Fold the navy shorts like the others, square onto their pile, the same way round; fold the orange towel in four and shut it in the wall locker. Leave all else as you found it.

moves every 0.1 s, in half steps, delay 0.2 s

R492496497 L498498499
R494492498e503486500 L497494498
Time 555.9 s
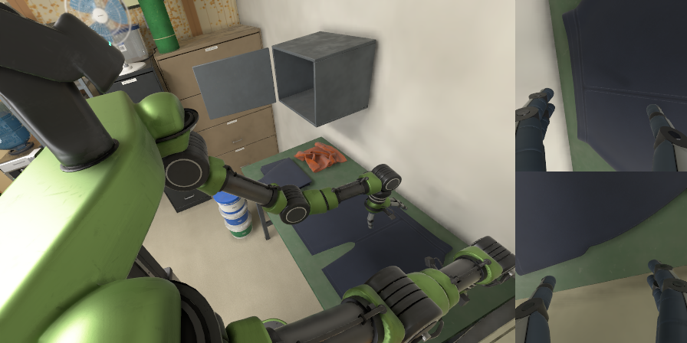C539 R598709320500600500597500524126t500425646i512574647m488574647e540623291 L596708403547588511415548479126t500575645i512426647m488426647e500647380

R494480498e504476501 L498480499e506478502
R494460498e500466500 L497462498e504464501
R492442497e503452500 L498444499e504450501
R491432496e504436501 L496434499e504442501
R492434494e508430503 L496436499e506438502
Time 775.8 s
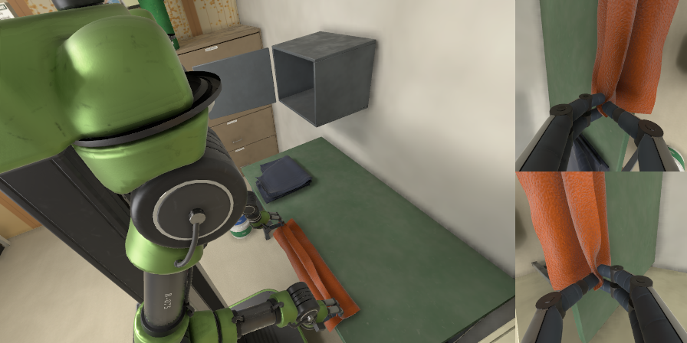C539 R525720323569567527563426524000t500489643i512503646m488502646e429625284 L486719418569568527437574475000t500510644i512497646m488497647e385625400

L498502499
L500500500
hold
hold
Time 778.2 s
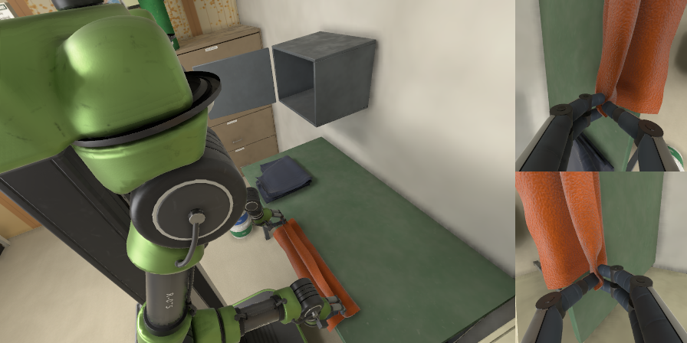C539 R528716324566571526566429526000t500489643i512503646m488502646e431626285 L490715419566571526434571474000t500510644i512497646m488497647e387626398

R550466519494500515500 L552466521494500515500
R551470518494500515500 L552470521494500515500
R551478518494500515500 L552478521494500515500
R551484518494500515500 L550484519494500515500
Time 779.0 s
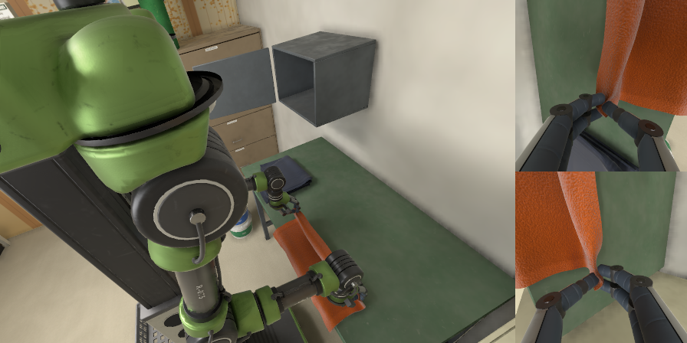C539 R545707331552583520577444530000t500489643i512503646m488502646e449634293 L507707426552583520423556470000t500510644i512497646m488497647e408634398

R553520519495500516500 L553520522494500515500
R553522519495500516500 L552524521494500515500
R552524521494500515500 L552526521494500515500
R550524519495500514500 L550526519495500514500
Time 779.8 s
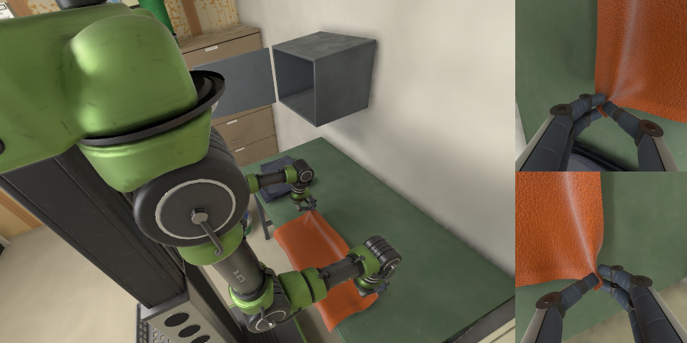C539 R564715338536592514586462533000t500489643i512503646m488502646e480636305 L526715433536592514414539467000t500510645i512497646m488497647e440636407

R537524514497500508500 L539524514497500508500
R535524513497500508500 L537524514497500508500
R531522512498500506500 L532522514498500506500
R525518511499500504500 L526518512
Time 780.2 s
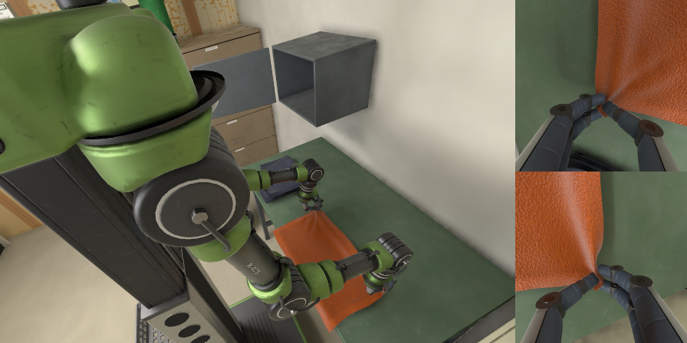C539 R569719340532594512588466534000t500488643i512503646m488502646e489635308 L532719436532594512412534466000t500510645i512497646m488497647e449635410

R517512507 L517514507499500504500
R509508504499500502500 L509508504
hold
R500500500
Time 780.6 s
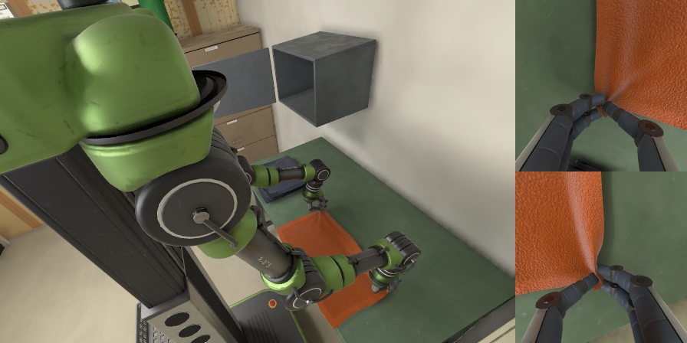C539 R574722342529595512589468534000t500488643i512503646m488502646e497632312 L536722438529595511411531466000t500510645i512497646m488497647e458632413

hold
hold
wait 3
R496498499
hold
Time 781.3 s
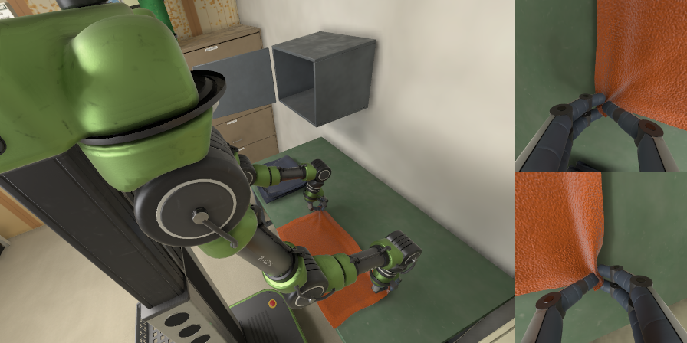C539 R574723342529595511589469534000t500488643i512503646m488502646e499632312 L537722438529595511411531466000t500510645i512497646m488497647e460632413

L496498499
R498498499
hold
hold
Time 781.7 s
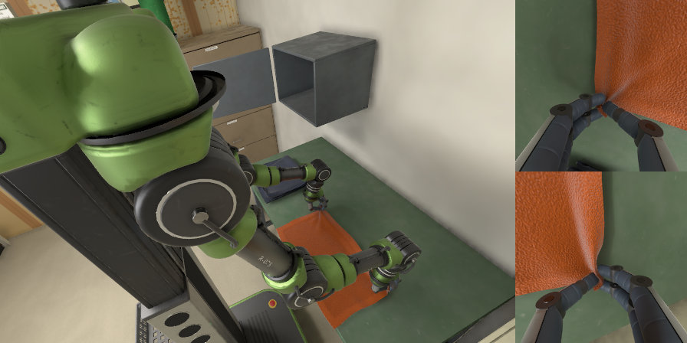C539 R574723342529595511589469534000t500488643i512503646m488502646e498632312 L537722438529595511411531466000t500510645i512497646m488497647e460632413

R497496498 L497496498
R492494497 L494494498501500498500
R488488496501498498500 L488488496501500496500
R482482494502498497500 L482482494
R477474491503500492500 L474474491502500494500
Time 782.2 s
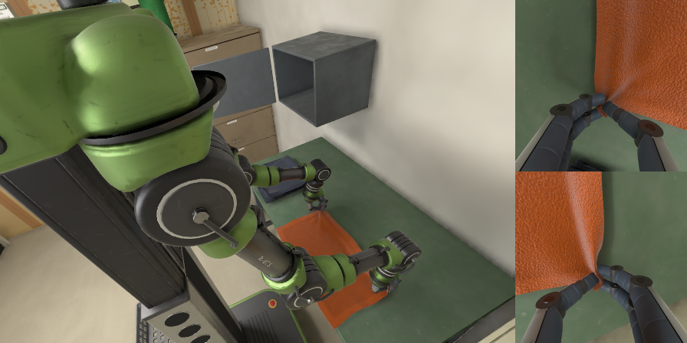C539 R574722341529595511589469534000t500488643i512503646m488502646e498632312 L536722437529595512411531466000t500510645i512497646m488497647e459632413

R469470488503500492500 L468470489503500492500
R466468485504500491500 L465468487504500491500
R463468486504500491500 L463468486504500491500
R463470486503500490500 L463470486504500491500
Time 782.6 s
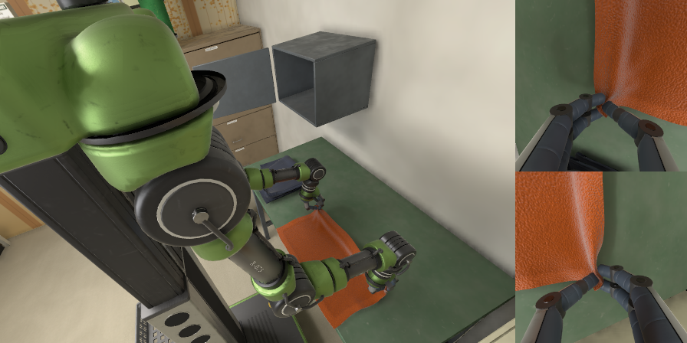C539 R570718340532594513587465534000t500488643i512503646m488502646e491634309 L532718436532594513413535466000t500510645i512497646m488497647e452634411

R462472484503500490500 L461472486504500491500
R461472486503500490500 L459474485503500490500
R459472485505500489500 L457474484504500488500
R457472484505500489500 L457472484504500488500
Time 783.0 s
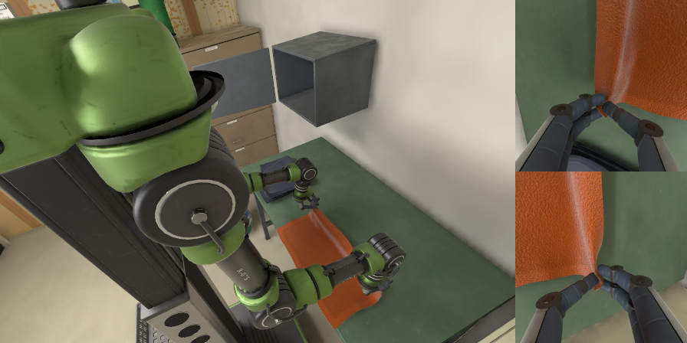C539 R564713338538592515585460534000t500489643i512503646m488502646e481636305 L526713434537592515415540467000t500510645i512497646m488497647e441636407

R456474483505500486500 L456472483505500486500
R454476481505500486500 L456474483505498486500
R454478481505500486500 L454478481505498486500
R454482481505500486500 L456482483505500486500
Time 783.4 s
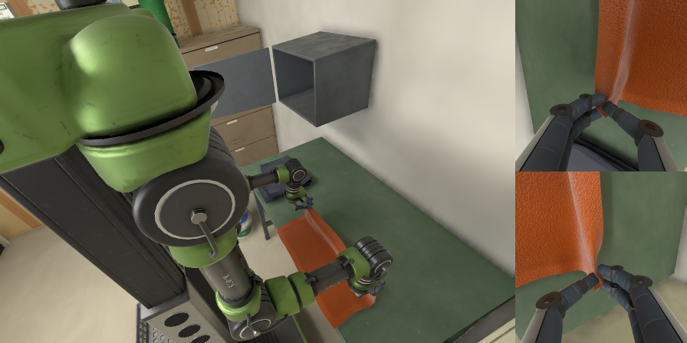C539 R557708335544588517582453532000t500489643i512503646m488502646e469637301 L519708431544588517418547468000t500510644i512497646m488497647e429637404

R456486483505500486500 L455488484505500486500
R456494483505500486500 L455494484505500486500
R456502483505500486500 L456502483505500486500
R456512483505500486500 L456512483505500486500
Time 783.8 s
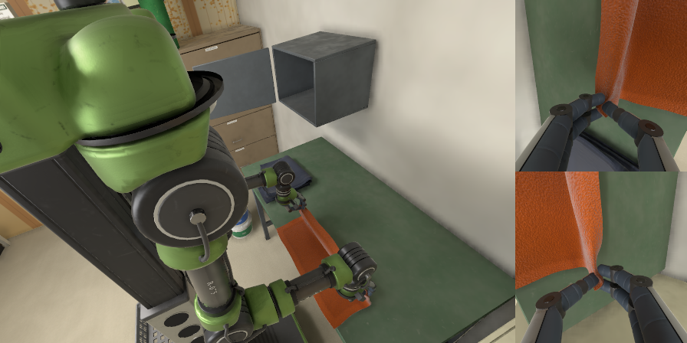C539 R549706332551584520578445531000t500489643i512503646m488502646e455635295 L511705428551583520422555469000t500510644i512497646m488497647e414635400

R456520483506500485500 L456520483505500486500
R456528483506500485500 L456528483506500485500
R456532483506500485500 L456532483506500485500
R456536483505500486500 L456536483505500486500
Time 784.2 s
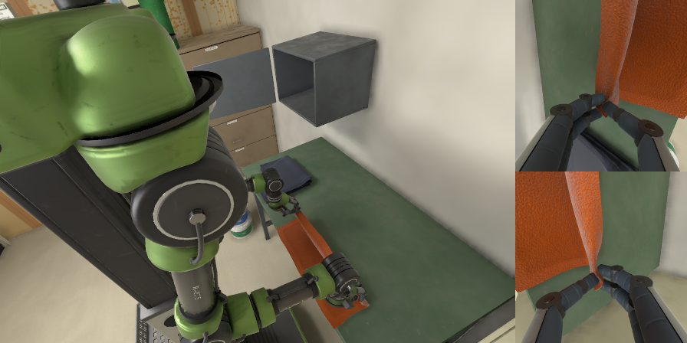C539 R543708329557579522573439529000t500489643i512503646m488502646e447633292 L505708425557579522426561471000t500510644i512497646m488497647e406633398

R457536484505500486500 L457536484505500486500
R457536484505500486500 L457536484505500486500
R457536484505500486500 L457536484505500486500
R459536485505500486500 L459536485505500486500
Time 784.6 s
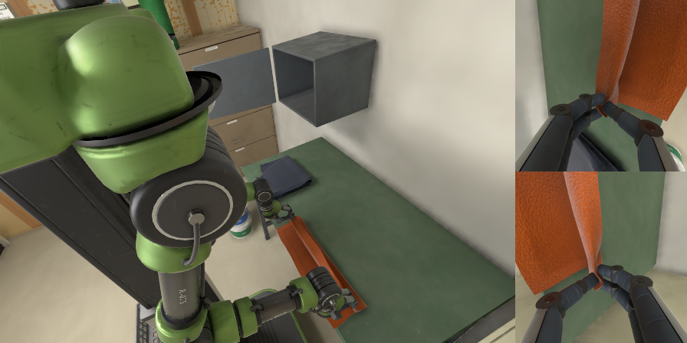C539 R536714327563573525568432527000t500489643i512503646m488502646e438630289 L498714423563573525432568473000t500510644i512497646m488497647e397630397

R461536486507500488500 L461536486505500486500
R465534487505500489500 L465534487505500489500
R471530489504500491500 L471528489504500491500
R480522490 L479522492
